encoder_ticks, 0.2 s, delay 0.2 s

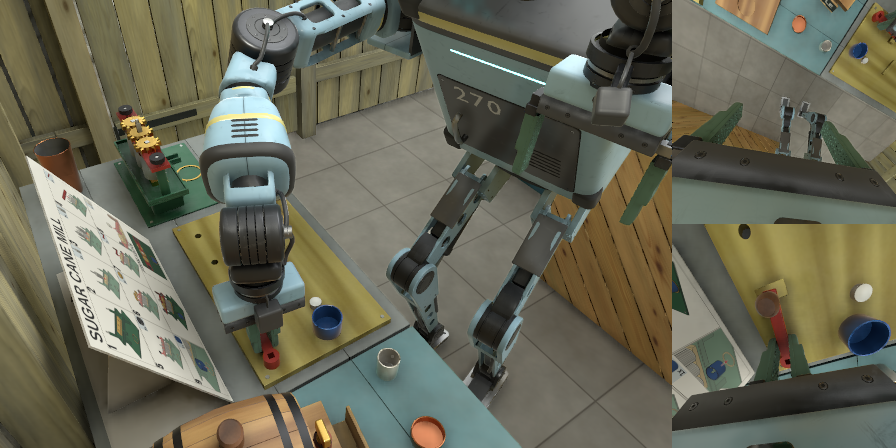R joints 124 7 -112 60 -79 71 -17, 622 -51 21, 1 0 -100, -93 36 -1, 15. L joints 150 50 -82 121 120 -104 77, 386 206 316, 0 0 -100, 0 -100 0, 110. Torso joints 306. Base. Camera 876 307 641, -55 -49 -67, -68 73 2
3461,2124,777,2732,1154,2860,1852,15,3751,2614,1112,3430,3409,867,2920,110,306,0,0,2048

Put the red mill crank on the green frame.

3480,2135,785,2752,1160,2874,1857,0,3752,2614,1112,3431,3409,867,2921,110,306,0,0,2048
